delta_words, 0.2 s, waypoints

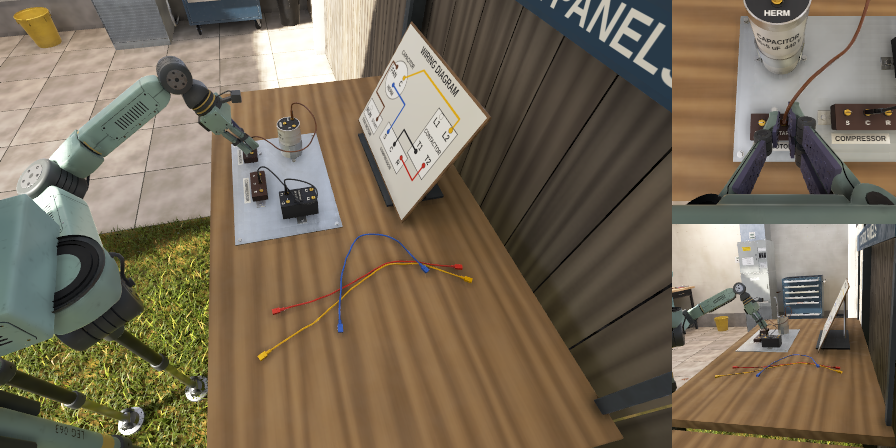R -246 614 767, 49 87 10, 20 0 -98, 10. Base. Camera 1522, 0 79 62, 100 1 0

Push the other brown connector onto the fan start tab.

R left 3 down 2 tipleft 1 close 10
